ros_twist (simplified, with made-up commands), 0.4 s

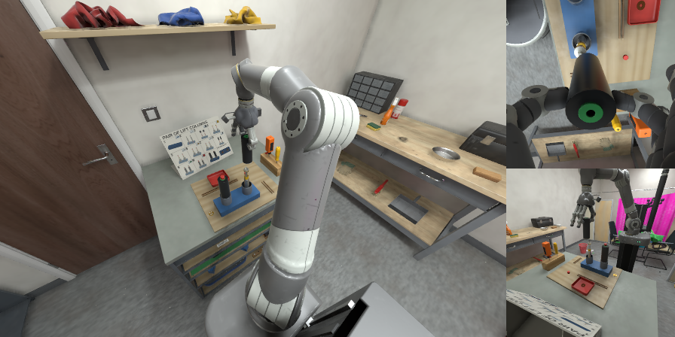R 547 -256 1223, 4 -1 -100, 98 -21 4, 42, tips 0 -35 159, 30 98 176, 0 31 161, -30 98 176. Camera 7 107 1658, 59 -44 -68, -60 -80 0

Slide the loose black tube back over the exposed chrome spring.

twist: {linear: {x: -0.028, y: 0.036, z: 0.002}, angular: {x: -0.01, y: -0.01, z: 0.00}}
gripper: {position: 0.027}
thumb: {thumb_x: 0.000, thumb_y: 0.000, thumb_z: 0.000}
index: {index_x: 0.000, index_y: 0.000, index_z: 0.000}
middle: {middle_x: 0.000, middle_y: 0.000, middle_z: 0.000}
ring: {ring_x: 0.000, ring_y: 0.000, ring_z: 0.000}
